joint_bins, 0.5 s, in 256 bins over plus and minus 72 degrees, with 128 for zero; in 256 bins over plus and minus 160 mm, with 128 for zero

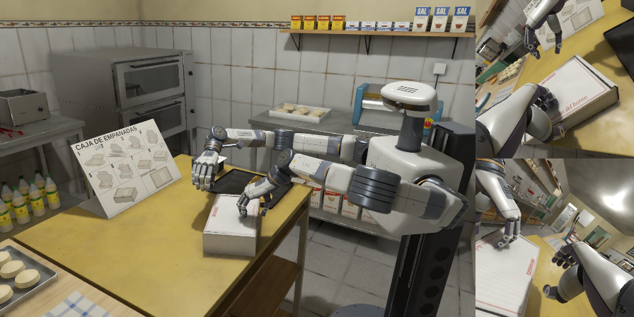R joints 89 32 -75 56 132 -60 -57, 711 -109 1018, 14 43 -89, 30 84 46, 50, tips 15 14 124, 21 79 125, 4 79 125, -13 80 122, -27 82 109. L joints 116 22 -107 104 73 -63 74, 564 -7 968, 3 -1 -100, -97 25 -4, 46, tips 15 -17 124, 21 -78 125, 4 -77 125, -12 -77 122, -27 -79 109. Torso joints 584. Base. Camera 764 963 1568, -13 -92 -38, -99 14 1

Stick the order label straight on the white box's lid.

139 157 117 166 114 139 161 130 128 128 128 128 128 128 128 128 128 128 128 128 128 128 128 128 152 136 124 144 147 73 121 128 128 128 128 129 128 128 128 128 128 128 128 128 128 128 129 128 128 128
